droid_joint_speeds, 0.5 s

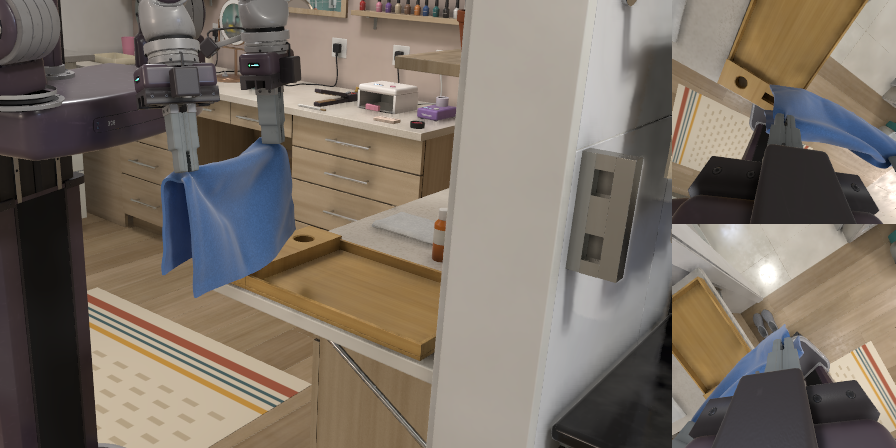R joints -7 -12 41 122 -40 21 81, 351 -204 1060, 25 -20 -95, -61 -79 1, 3. L joints -33 15 17 111 -6 32 43, 369 0 1061, 9 0 -100, 8 -100 0, 3. Torso joints 791. Base. Camera 896 -1008 1311, -36 87 -32, 92 40 4

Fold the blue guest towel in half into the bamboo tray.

[0.00, 0.00, 0.00, 0.00, 0.00, 0.00, 0.00, 0.99, 0.00, 0.00, 0.00, 0.00, 0.00, 0.00, 0.00, 1.00, 0.000, 0.000, 0.000, 0.000]
